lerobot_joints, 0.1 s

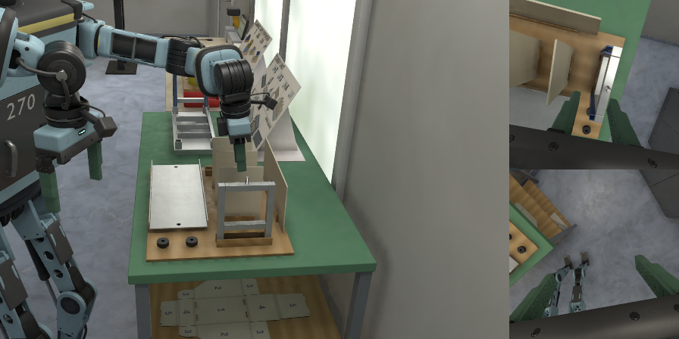R joints -21 135 30 107 124 -71 36, 425 -323 328, 0 0 -100, 0 -100 0, 110. L joints 95 12 -76 64 72 -97 77, 583 82 228, 11 6 -99, 45 -89 0, 39. Torso joints 503. Base. Camera 930 -980 772, -25 86 -45, 95 31 5
{"right_j1.pos": -21.2, "right_j2.pos": 135.2, "right_j3.pos": 30.4, "right_j4.pos": 107.3, "right_j5.pos": 123.9, "right_j6.pos": -70.7, "right_j7.pos": 35.8, "right_grip.pos": 100, "left_j1.pos": 94.6, "left_j2.pos": 11.5, "left_j3.pos": -76.4, "left_j4.pos": 64.4, "left_j5.pos": 72.1, "left_j6.pos": -97.0, "left_j7.pos": 77.0, "left_grip.pos": 35, "t1.pos": 503.5, "forward.pos": 0.0, "left.pos": 0.0, "turn_left.pos": 0.0}

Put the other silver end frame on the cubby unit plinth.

{"right_j1.pos": -21.1, "right_j2.pos": 135.2, "right_j3.pos": 30.5, "right_j4.pos": 107.3, "right_j5.pos": 123.9, "right_j6.pos": -70.7, "right_j7.pos": 35.9, "right_grip.pos": 100, "left_j1.pos": 94.9, "left_j2.pos": 7.6, "left_j3.pos": -76.6, "left_j4.pos": 58.4, "left_j5.pos": 71.1, "left_j6.pos": -95.4, "left_j7.pos": 75.0, "left_grip.pos": 35, "t1.pos": 503.4, "forward.pos": 0.0, "left.pos": 0.0, "turn_left.pos": 0.0}
